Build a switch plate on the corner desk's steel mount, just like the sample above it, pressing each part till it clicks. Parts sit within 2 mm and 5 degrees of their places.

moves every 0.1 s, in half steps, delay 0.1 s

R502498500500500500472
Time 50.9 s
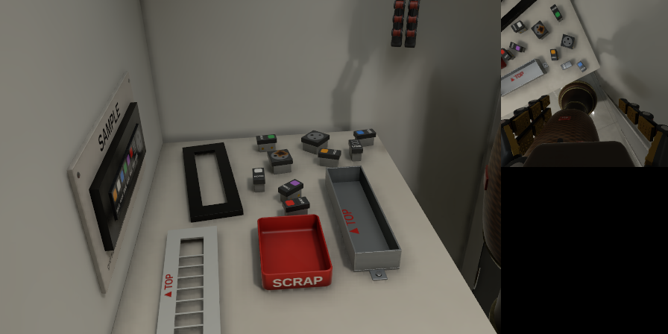C530 R579572504501600500537500593132e637430456

R493500490500502500500
R478506476500506500500
R458514453500514500500
R439522434500518502500
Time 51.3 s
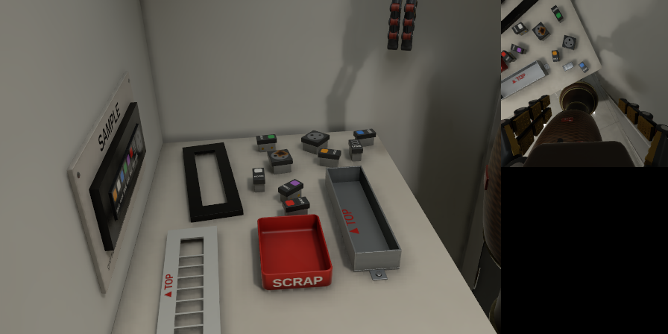C530 R576573501502600500540499592130e636431456

R426526419498522502500
R421528414498524502500
R419530412498524502500
R419528412498524502500
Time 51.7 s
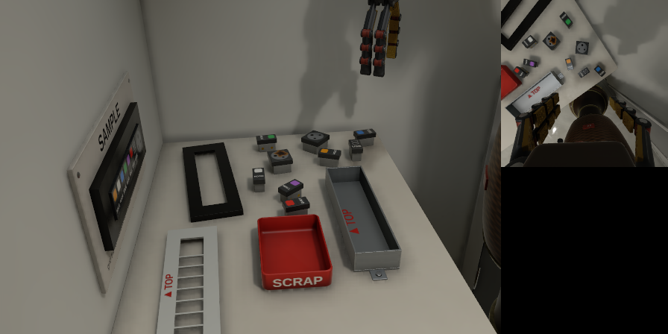C530 R561579485502600501554498584104e627433455

R419528412496524502500
R419528414496524502500
R419530414496524504500
R419528414498524504500
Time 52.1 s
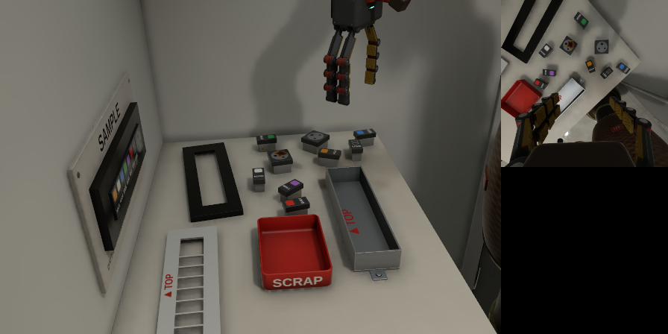C530 R544586467502600501568498573104e613437453

R419528414498526502500
R419528414498526502500
R419530414496524502500
R419528414496524504500
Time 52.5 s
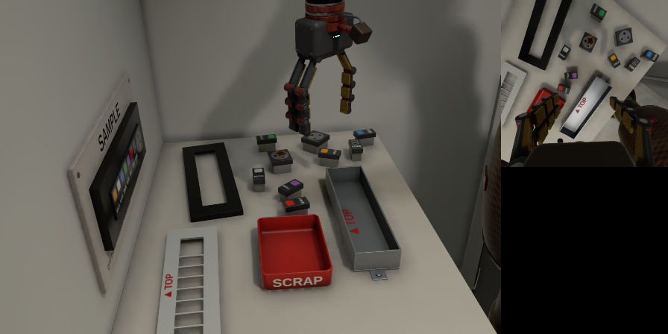C530 R527592450502600501580498560104e598444447

R417528414496524504500
R417528414498524502500
R417528414498524502500
R417526414498526502500
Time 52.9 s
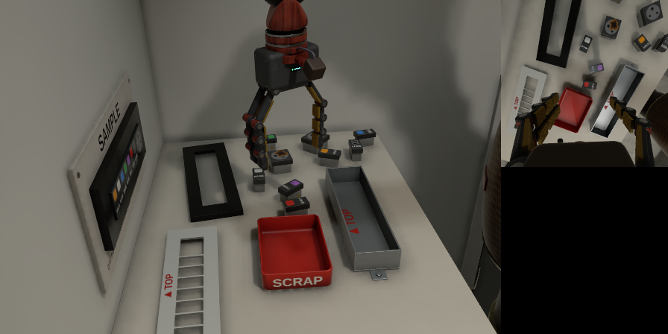C530 R510599432502600501589498546104e585453439

R419526414498526502500
R419528414498524502500
R419528414498524504500
R418528416496524504500
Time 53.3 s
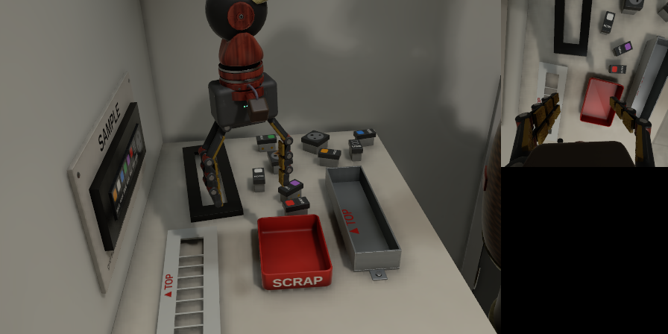C530 R493606415502600501596498529104e572465429

R420528418496524502500
R424528421498522502500
R437534433498520502500
R452540449498514504500
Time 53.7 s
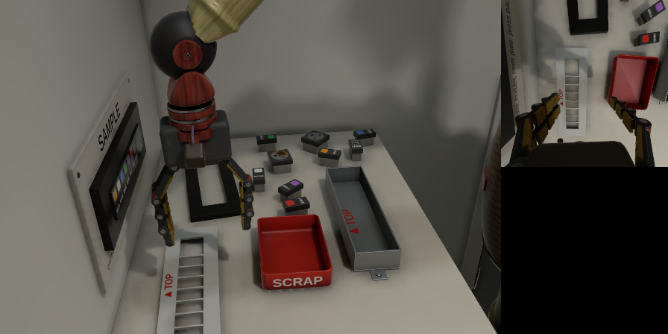C530 R476612398501600501599498513104e561480420

R472540472498510504500
R487534489
R498520498
R504508502
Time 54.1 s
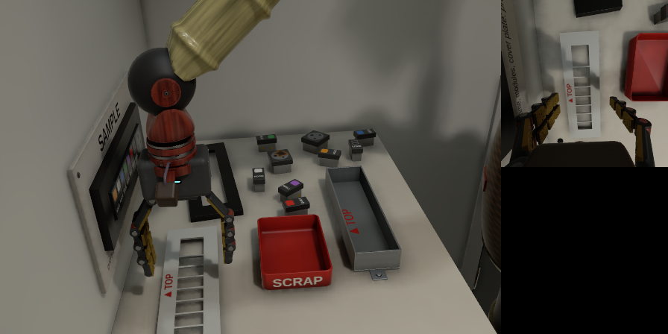C530 R471621392500600500600500507104e556490416

hold
R502496502
hold
hold
hold
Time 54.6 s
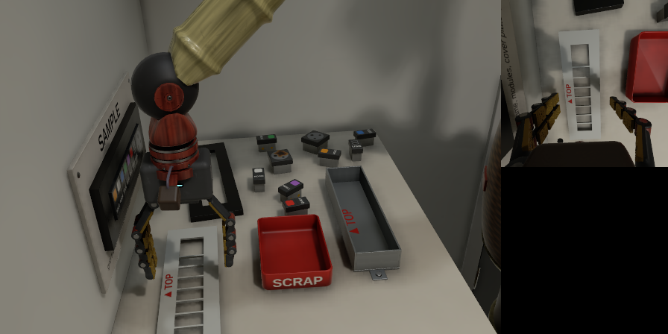C530 R471622392500600500600500507104e556491416

R504494502
R504492504
R504492504
hold
hold
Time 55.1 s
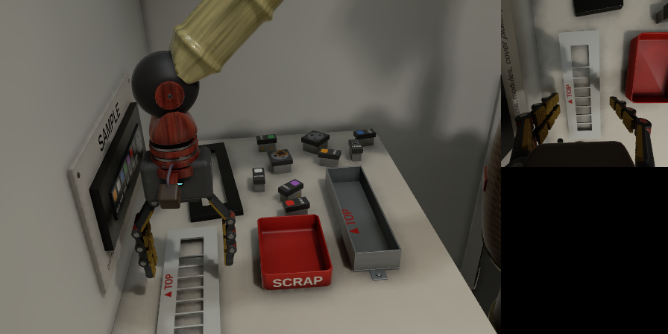C530 R471621393500600500600500507104e556491416

R496506506500498500500
R493518513
R495536512
R498544506
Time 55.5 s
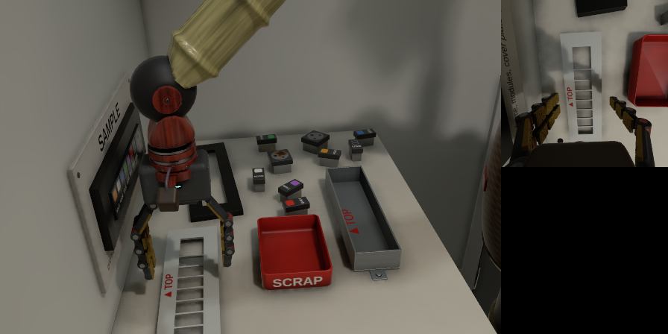C530 R470624394500600500600500508104e555493416

R502542502500500500500
R504528500
R504514500
hold
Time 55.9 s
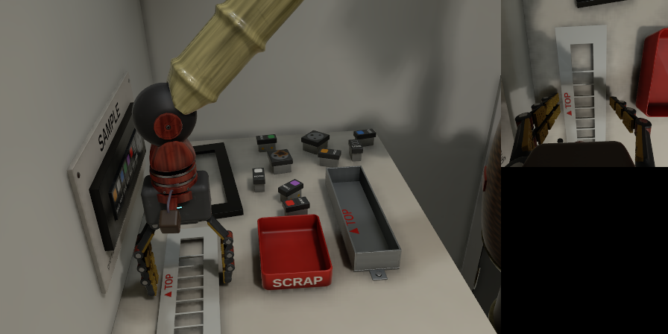C530 R470632394500600500600500508104e552499416

hold
R504496502500500500471
hold
hold
hold
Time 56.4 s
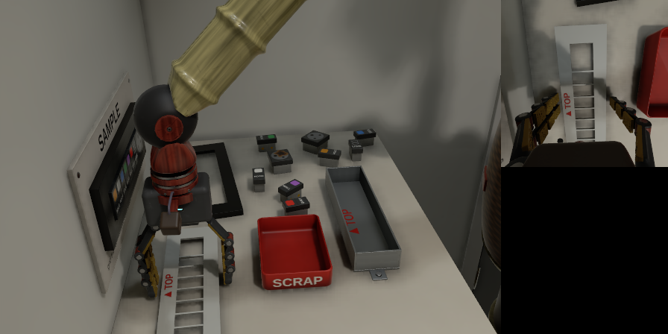C530 R470633394500600500600500508104e552499416

hold
hold
hold
hold
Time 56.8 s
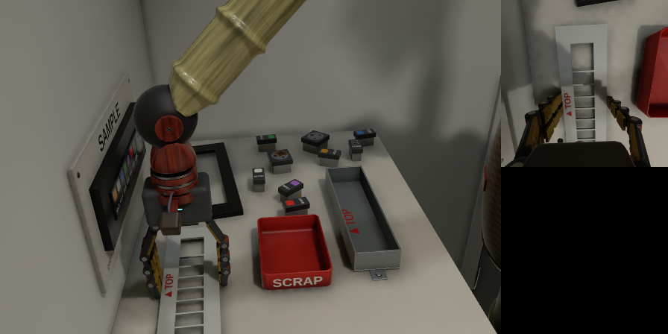C530 R470633394500600500600500508089e552499416

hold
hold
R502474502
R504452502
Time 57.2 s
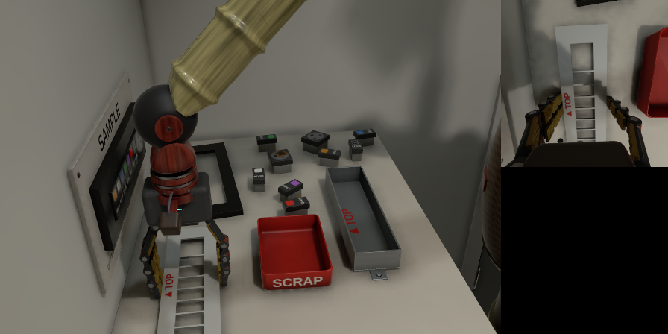C530 R470633394500600500600500508089e552499416

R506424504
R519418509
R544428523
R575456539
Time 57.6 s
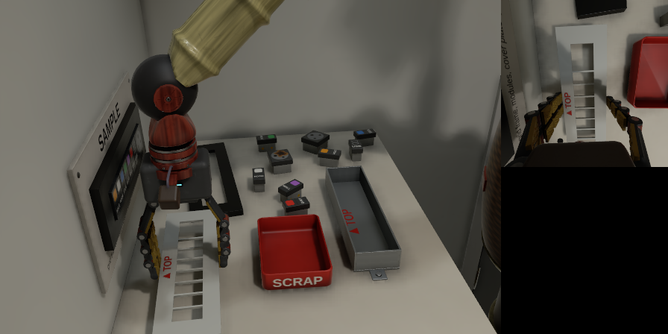C530 R471621395500600500600500508090e556490417

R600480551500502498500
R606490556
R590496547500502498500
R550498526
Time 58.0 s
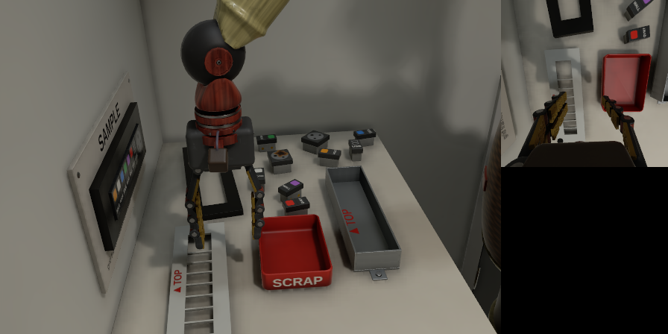C530 R488615404499600500600501507075e566474422

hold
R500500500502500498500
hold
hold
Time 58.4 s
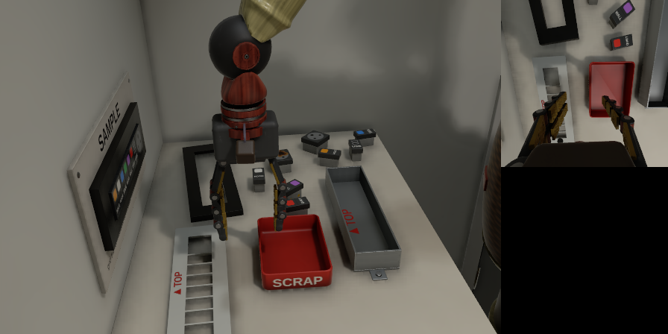C530 R494615407500600500600500507075e568471424

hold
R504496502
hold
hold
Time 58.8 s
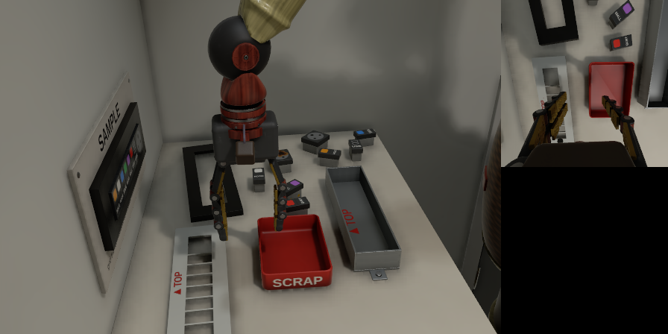C530 R494615407500600500600500507075e568471424

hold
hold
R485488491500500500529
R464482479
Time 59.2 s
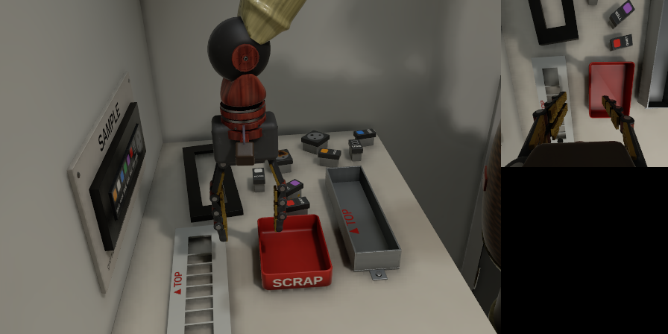C530 R494615407500600500600500507075e568471424

R435482461500498502500
R418494452500496500500
R420510454
R437524465498498502500
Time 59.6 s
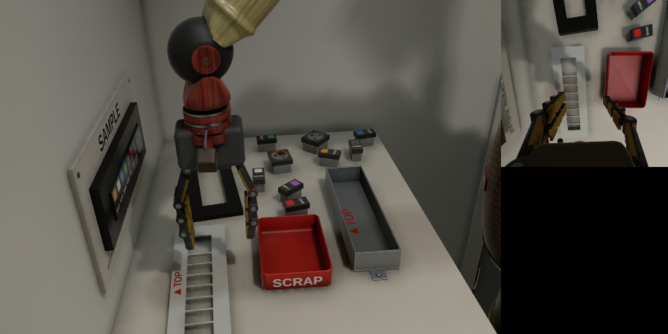C530 R480614399501600500600499509084e563478420

R466532480
R489528493
R502516500
hold
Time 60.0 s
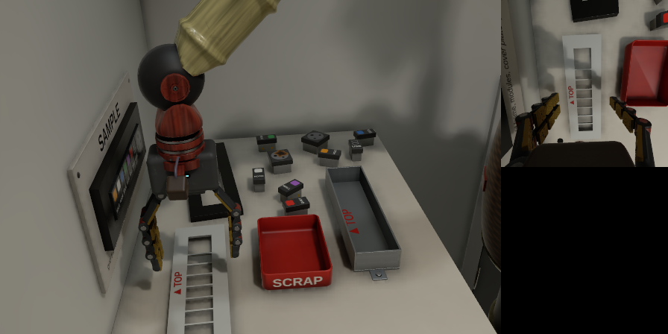C530 R473620395500600500600500509104e557488417

hold
hold
hold
R502512502
R502528502
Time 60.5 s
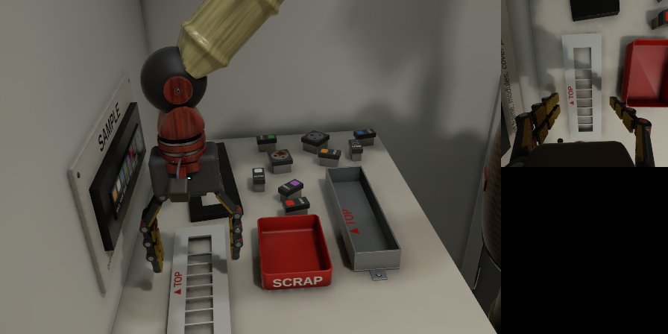C530 R473621395500600500600500509104e557488417

R502542502
R500544502
R502538504
R504526504
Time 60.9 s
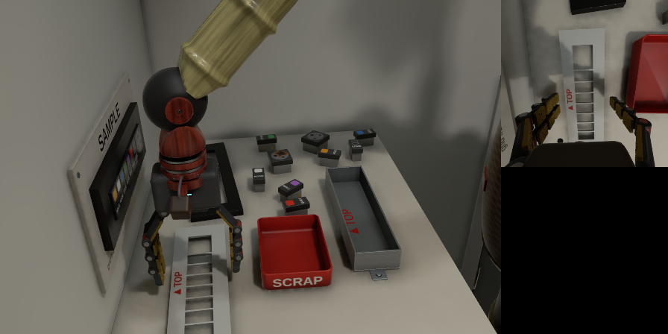C530 R473629395500600500600500509104e555494417

R502510502
hold
hold
R502494500500500500471
